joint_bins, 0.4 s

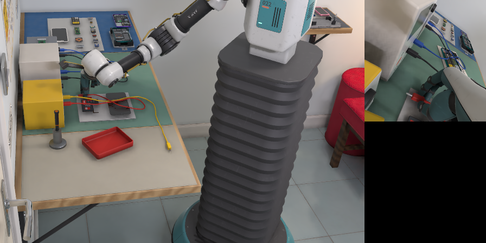R joints 4 40 81 8 -111 132, 290 -592 20, 4 -9 -99, -78 -63 3, 6, tips 15 37 123, 24 58 125, 6 57 124, -10 40 59, -21 40 54. Torso joints 436. Base. Camera 1596 434 1020, -75 -35 -56, -47 88 8

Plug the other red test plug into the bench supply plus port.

120 135 143 133 125 137 0 128 129 128 128 128 128 128 127 128 128 129 126 128 129 126 128 128 128 128
